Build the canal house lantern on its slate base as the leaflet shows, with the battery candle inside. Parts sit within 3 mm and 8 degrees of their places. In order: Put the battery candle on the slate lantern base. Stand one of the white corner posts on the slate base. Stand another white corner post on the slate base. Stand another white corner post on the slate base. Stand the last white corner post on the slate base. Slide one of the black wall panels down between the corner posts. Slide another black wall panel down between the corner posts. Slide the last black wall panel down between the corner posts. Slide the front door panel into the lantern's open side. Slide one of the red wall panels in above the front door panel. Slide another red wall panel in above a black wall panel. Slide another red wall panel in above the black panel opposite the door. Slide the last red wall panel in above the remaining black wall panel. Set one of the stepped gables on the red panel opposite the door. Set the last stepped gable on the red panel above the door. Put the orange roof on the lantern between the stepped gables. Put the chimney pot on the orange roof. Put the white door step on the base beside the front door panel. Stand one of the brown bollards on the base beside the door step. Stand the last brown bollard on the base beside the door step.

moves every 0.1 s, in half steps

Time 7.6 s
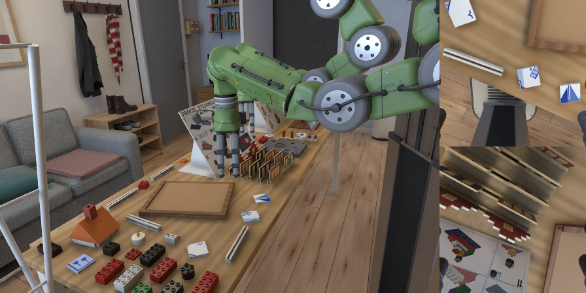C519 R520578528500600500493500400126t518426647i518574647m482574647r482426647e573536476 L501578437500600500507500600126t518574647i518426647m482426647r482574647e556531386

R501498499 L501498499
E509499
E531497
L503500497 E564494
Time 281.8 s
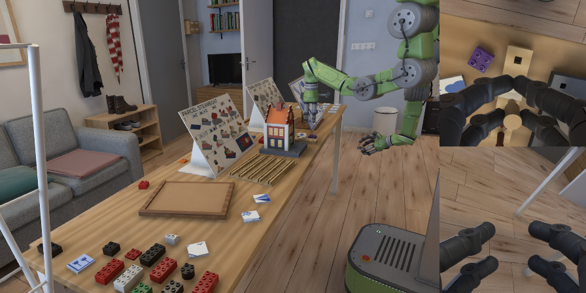C519 R699661663445542572548446569029t518477647i518522647m482522647r482478647e716567585 L603597609500600500473500404000t518507646i518494646m482487647r482513647e642553543

L432390525500444500500
L426392518500438500500
L419394510500436500500
L413398501500432500500
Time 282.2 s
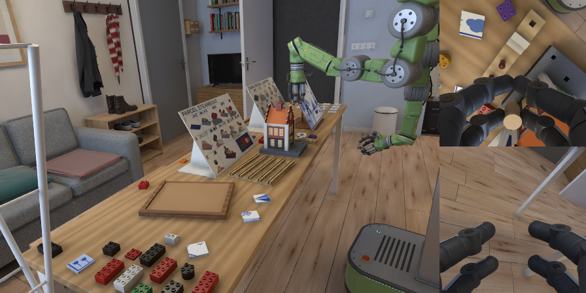C519 R699661663445542572548446569029t518477647i518522647m482522647r482478647e716567585 L586574613501600500518500402000t518507646i518493646m482487647r482513647e631534553

L410406492500428500500
L408412478500428500500
L414428465501432502500
L430448454501440502500e462462491
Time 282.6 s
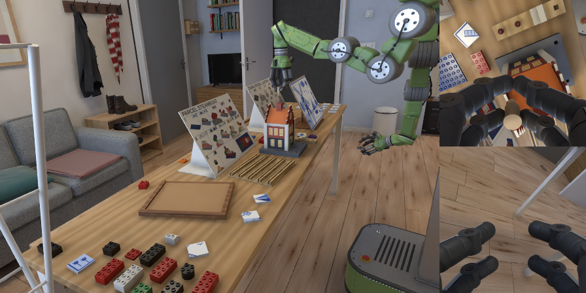C519 R698661663445542572548446569029t518477647i518522647m482522647r482478647e716567585 L566557608501600500565500424000t518507646i518493646m482487647r482513647e620516555

L453474447500450500500e475492480
L476496442500458500500e495510470
L499514442501466502500e514520464
L517524447500472500500
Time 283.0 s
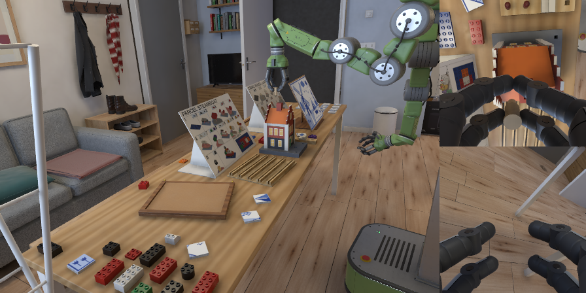C519 R698661663445542572548445569029t518477647i518522647m482522647r482478647e716567585 L562557596500600501584500446000t518507646i518493646m482487647r482513647e618517549

L520528463500480500500
L513528481
L507522494
hold
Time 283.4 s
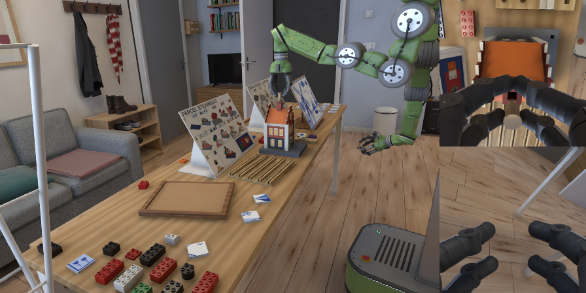C519 R699661663445542572548446569029t518477647i518522647m482522647r482478647e716567585 L565562592500600501588500452000t518507646i518493646m482487647r482513647e622521545

hold
hold
hold
hold
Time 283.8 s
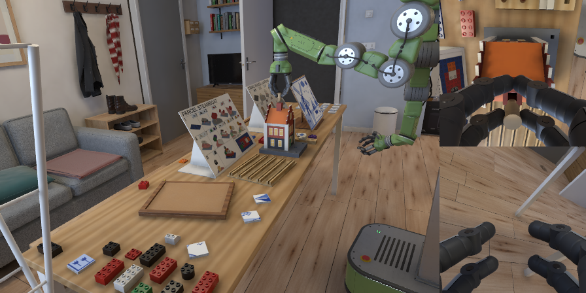C519 R698661663445542572548446569029t518477647i518522647m482522647r482478647e716567585 L565562592500600501587500452000t518507646i518493646m482487647r482513647e622521545

hold
L500502500498500499500
L501504502
L503506503499500496500
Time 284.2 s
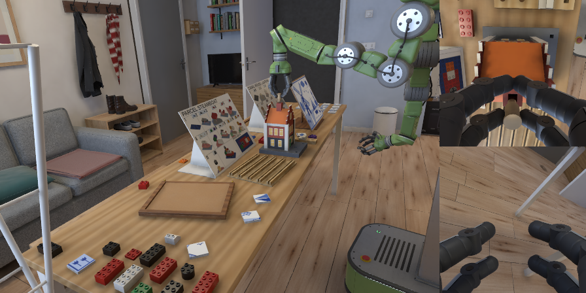C519 R698661663445542572548446569029t518477647i518522647m482522647r482478647e716567585 L565563593501600500587499451000t518507646i518493646m482487647r482513647e621521546

L502506501
L501506498
L501506496
L501506496
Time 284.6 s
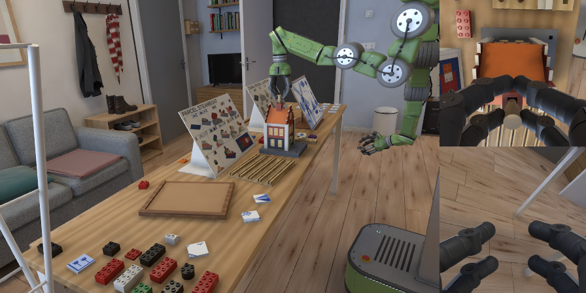C519 R698661663445542572548446569029t518477647i518522647m482522647r482478647e716567585 L565565593503600500587498452000t518507646i518493646m482487647r482513647e621521546

L501506498
L502506499
L502504499
L502502499
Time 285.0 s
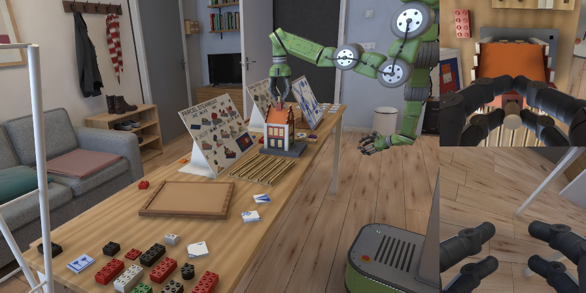C519 R698661663445542572548446569029t518477647i518522647m482522647r482478647e716567585 L565566593503600500587498452000t518507646i518493646m482487647r482513647e621522546

Le495510506
hold
hold
L501504498
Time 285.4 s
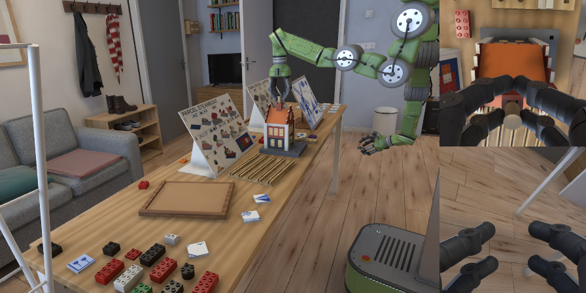C519 R698661663445542572548446569029t518477647i518522647m482522647r482478647e716567585 L565566593503600500587498451000t518507646i518493646m482487647r482513647e621523546

L501510498
L502510499
L502506499
L502504499t500502500i500499499m500503498r500497498
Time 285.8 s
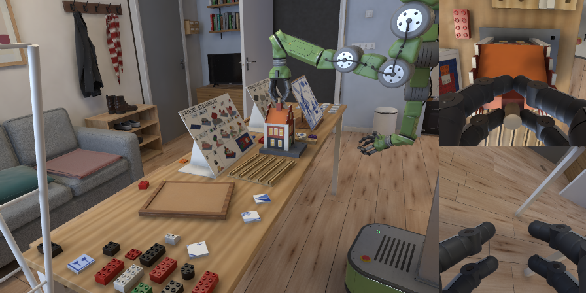C519 R698661663445542572548446569029t518477647i518522647m482522647r482478647e716567585 L565568593503600500587498451000t518507646i518493646m482487647r482513647e621525546

Lt500509500i500491500m500497499r500503499e495508504
Lt500513501i500486501m500493500r500507500
Lt500512501i500487501m500492500r500508500
hold
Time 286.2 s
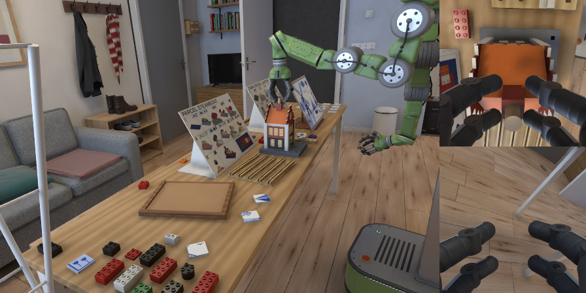C519 R698661663445542572548446569029t518477647i518522647m482522647r482478647e716567585 L565568593503600500587498452022t518520647i518481647m482481647r482520647e621525546

Lm500497500r500503500
hold
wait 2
L501484498
L499470498
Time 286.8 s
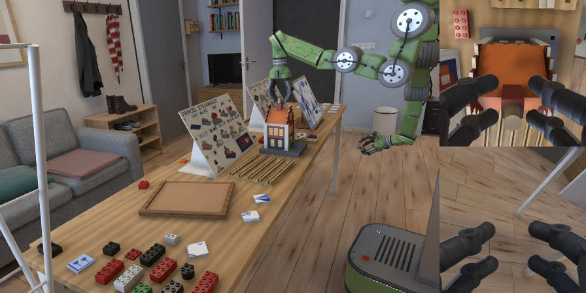C519 R698661663445542572548446569029t518477647i518522647m482522647r482478647e716567585 L565567593503600500587498451026t518521647i518479647m482479647r482521646e621525546

L498456501
L495450506t500502500i500497500m500498500r500502500
L486454523t500508500i500492500m500492500r500508500
L475462541t500512500i500487500m500488500r500512500
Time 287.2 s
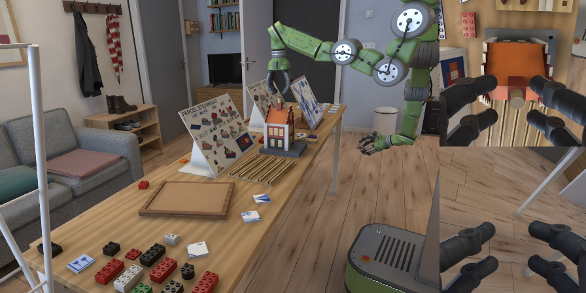C519 R699661663445542572548446569029t518477647i518522647m482522647r482478647e716567585 L563558595503600500587498452031t518524647i518477647m482477647r482523647e618517548

L477472557m500489500
L489484566500500500500
L509504570500494500500r500503500
L526526567500482500500
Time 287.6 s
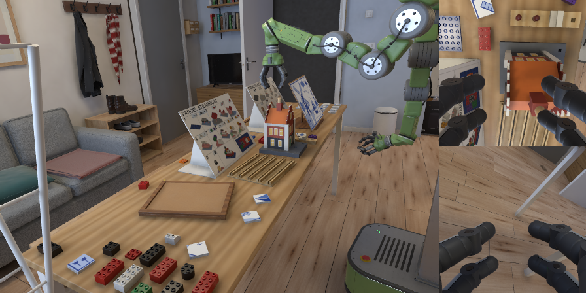C519 R698661663445542572548446569029t518477647i518522647m482522647r482478647e716567585 L560555609504600499588496453051t518533647i518466647m482466647r482533647e613511558

L546550557498456501500
L560570547498430501500
L564582533496416501500
L562586519496412501500
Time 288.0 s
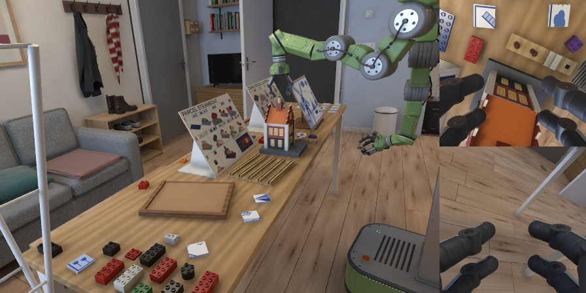C519 R699661663445542572548446569029t518477647i518522647m482522647r482478647e716567585 L571569619504600498600496497051t518533647i518466647m482466647r482534647e618515562

L560590505496410499500
L559592495496410499500
L558598485494412500500
L557602475494416500500
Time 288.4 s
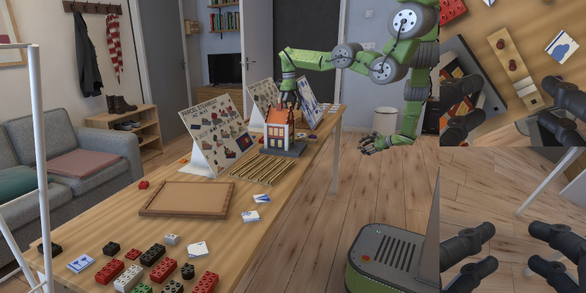C519 R699661663445542572548446569029t518477647i518522647m482522647r482478647e716567585 L584589619506600497580497560051t518533647i518466647m482466647r482534647e626524559

L550596470496430501500
L539582471496448501500
L525562478498468501500
L511540488500486500500
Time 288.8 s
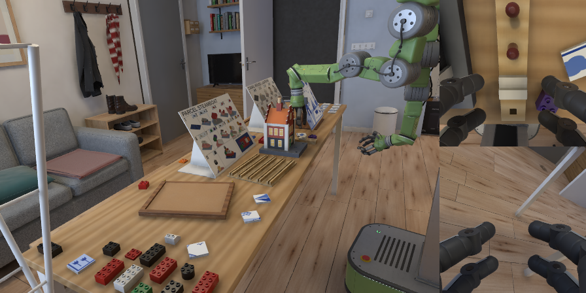C519 R699661663445542572548446569029t518477647i518522647m482522647r482478647e716567585 L592607614507600496550500587051t518533647i518466647m482466647r482534647e632531554

L503518495
hold
hold
hold
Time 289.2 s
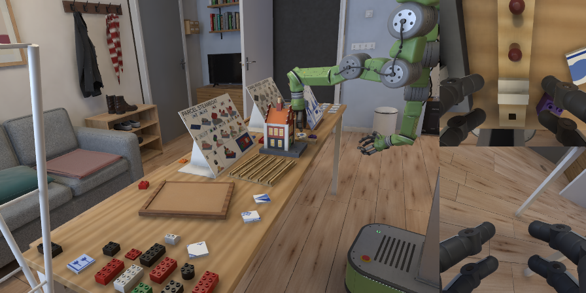C519 R698661663445542572548446569029t518477647i518522647m482522647r482478647e716567585 L592610613507600497548500588051t518533647i518466647m482466647r482534647e632533553

L504510499
L504520499
L503528497
L503530497
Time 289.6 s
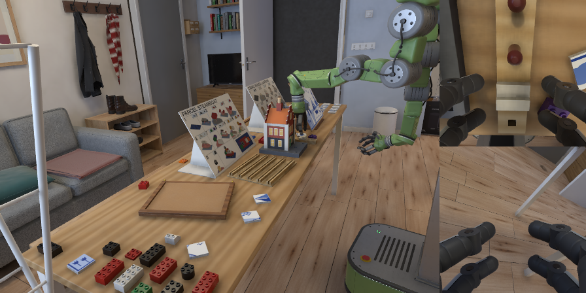C519 R699661663445542572548446569029t518477647i518522647m482522647r482478647e716567585 L593615613507600496548500587051t518533647i518466647m482466647r482534647e632534554

L505530496
L504526499
L502522499
L501514498
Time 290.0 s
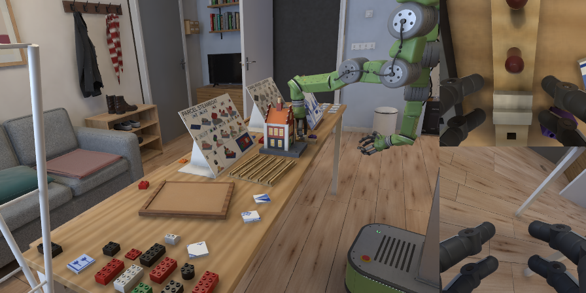C519 R699661663445542572548446569029t518477647i518522647m482522647r482478647e716567585 L593620613507600496548500587051t518533647i518466647m482466647r482534647e632537554

L501506498
L501502498
hold
Lt500496500i500503500m500503500r500497500
Lt500494500i500505500m500505500r500495500
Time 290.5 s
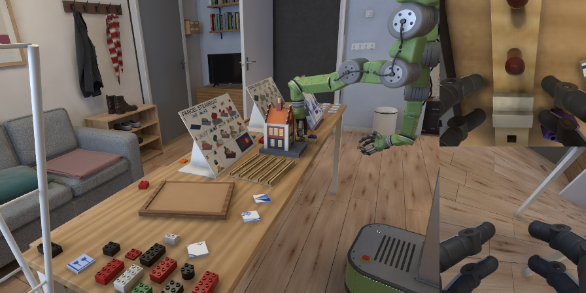C519 R699661663445542572548446569029t518477647i518522647m482522647r482478647e716567585 L594621613507600497548500587051t518533647i518466647m482466647r482533647e632537554

Li500505500m500505500
Lt500495500i500505500m500505500r500495500
Li500505500m500505500r500495500
Lt500496499i500505499m500505499r500495499
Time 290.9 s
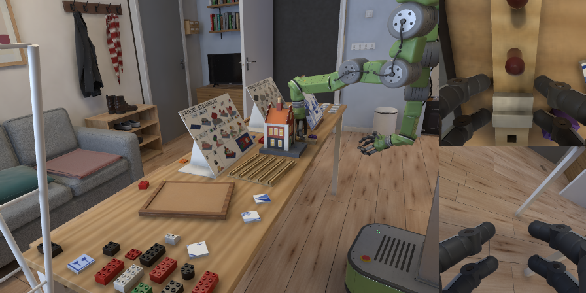C519 R699661663445542572548446569029t518477647i518522647m482522647r482478647e716567585 L594621613507600497548500587038t518526647i518472647m482472647r482528647e632537554

Lt500491497i500512497m500512497r500488497e503544495
Lt500499500i500501500m500502500r500498500e503544495
Lm500502500e503544495
Lt500505501e503544495
